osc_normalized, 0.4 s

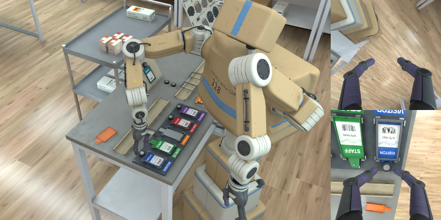R 376 -202 56, -1 0 -100, 86 51 -1, 38, tips 0 -28 146, 0 27 147. L 324 333 226, 0 0 -100, 22 98 0, 53, tips 0 35 146, 0 -35 147. Base. Camera 822 740 1204, -39 -64 -66, -85 52 0

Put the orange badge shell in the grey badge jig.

[0.001, 0.001, 0.022, 0.000, 0.000, 0.000, 0.39, 0.000, 0.000, 0.000, 0.000, 0.000, 0.000, 0.000, 0.000, 0.000, 0.000, 0.000, 0.000, 0.16, 0.000, 0.000, 0.000, 0.000, 0.000, 0.000, 0.000, 0.000, 0.000]
